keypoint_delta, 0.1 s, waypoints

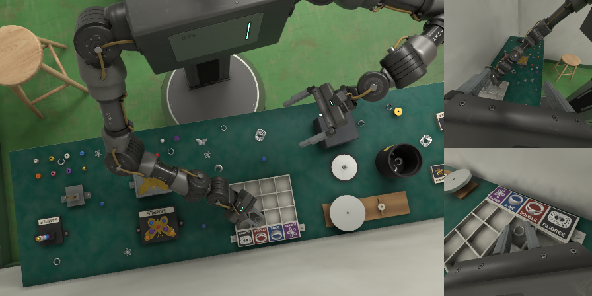R 123 1332 -109, 65 59 -47, -59 0 -81, 27. L 196 989 171, -82 44 -37, -30 22 93, 110. Base. Camera 1354, 0 99 11, 100 0 0

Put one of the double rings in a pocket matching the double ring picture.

R500488500 L501500500 B500500501
